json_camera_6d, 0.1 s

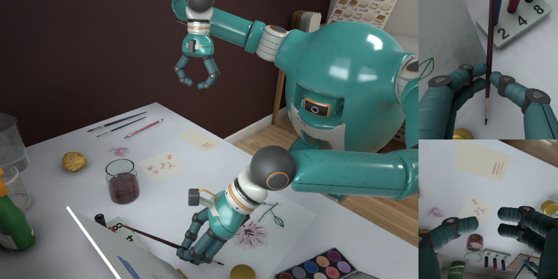R -39 -152 835, -7 90 44, 92 23 -32, 22, tips 0 -20 130, 12 19 130, -12 19 131. L -41 207 553, -61 69 39, -8 -54 84, 1, tips 0 10 145, 12 -9 147, -12 -9 147. Base. Camera 536, 1 -84 -54
{"right": {"position": [-0.039, -0.152, 0.835], "rotation": [0.387, -0.380, 0.841, 0.920, 0.226, -0.321], "gripper": 0.022, "thumb": [0.000, -0.020, 0.130], "index": [0.012, 0.019, 0.130], "middle": [-0.012, 0.019, 0.131]}, "left": {"position": [-0.041, 0.207, 0.553], "rotation": [-0.788, -0.480, -0.385, -0.081, -0.539, 0.838], "gripper": 0.001, "thumb": [0.000, 0.010, 0.145], "index": [0.012, -0.009, 0.147], "middle": [-0.012, -0.009, 0.147]}, "base": [0.000, 0.000, 0.000]}

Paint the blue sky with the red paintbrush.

{"right": {"position": [-0.039, -0.152, 0.835], "rotation": [0.387, -0.379, 0.841, 0.920, 0.226, -0.321], "gripper": 0.022, "thumb": [0.000, -0.020, 0.130], "index": [0.012, 0.019, 0.130], "middle": [-0.012, 0.019, 0.131]}, "left": {"position": [-0.042, 0.208, 0.554], "rotation": [-0.783, -0.486, -0.388, -0.080, -0.540, 0.838], "gripper": 0.000, "thumb": [0.000, -0.004, 0.139], "index": [0.012, 0.003, 0.141], "middle": [-0.012, 0.002, 0.142]}, "base": [0.000, 0.000, 0.000]}
